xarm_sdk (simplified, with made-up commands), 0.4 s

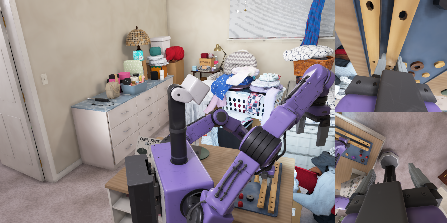R 498 -132 1338, 0 0 -100, 0 -100 0, 94. L 610 286 838, 15 20 -97, -80 60 0, 29. Base. Camera -139 -860 1770, 17 92 -34, 98 -20 -6
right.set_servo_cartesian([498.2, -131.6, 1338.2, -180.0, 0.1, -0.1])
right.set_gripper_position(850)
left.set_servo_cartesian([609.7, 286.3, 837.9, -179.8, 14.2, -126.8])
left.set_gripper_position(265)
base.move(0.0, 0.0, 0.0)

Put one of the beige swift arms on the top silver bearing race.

right.set_servo_cartesian([497.0, -132.0, 1338.6, -180.0, 0.0, -0.1])
left.set_servo_cartesian([605.0, 293.0, 939.3, -179.8, 14.2, -125.3])
left.set_gripper_position(147)
